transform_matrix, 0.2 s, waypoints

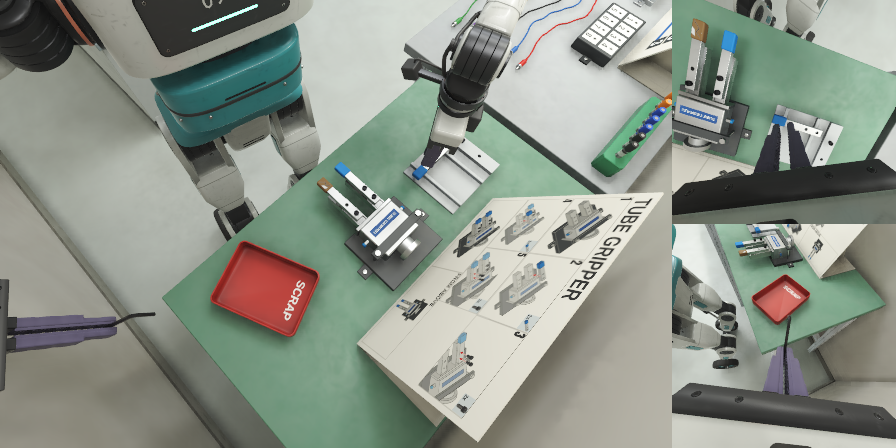R 404 -364 141, 16 55 -82, 96 -28 0, 4. L 387 264 76, 1 1 -100, -66 75 0, 13. Base. Camera 605 -102 703, -28 20 -94, 51 86 3
right matrix: 0.230 0.961 0.156 0.404 0.789 -0.278 0.548 -0.364 0.570 -0.002 -0.822 0.141; gripper: 0.004
left matrix: -0.749 -0.662 0.006 0.387 -0.662 0.749 0.008 0.264 -0.009 0.002 -1.000 0.076; gripper: 0.013
base: 0.000 0.000 0.000

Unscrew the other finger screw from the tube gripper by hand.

right matrix: 0.229 0.961 0.157 0.404 0.788 -0.278 0.550 -0.364 0.572 -0.002 -0.821 0.141; gripper: 0.000
left matrix: -0.875 -0.484 0.000 0.393 -0.484 0.875 0.001 0.214 0.000 0.001 -1.000 0.082
